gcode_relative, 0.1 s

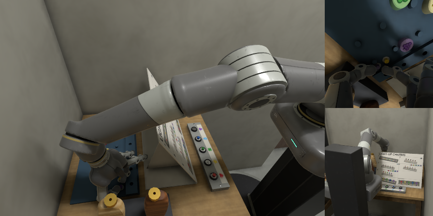R 699 159 838, -22 -6 -97, -39 -91 14, 13, tips 0 -19 158, 30 123 159, 0 17 160, -30 125 157. Base. Camera 559 451 1451, 2 -77 -64, -100 -6 4

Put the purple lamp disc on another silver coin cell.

G91 G1 X0.0 Y0.0 Z0.0 A0.0 B0.0 C0.0 S7.0
M100 (thumb) 0.0 3.9 0.0
M100 (middle) 0.0 -4.6 -0.6
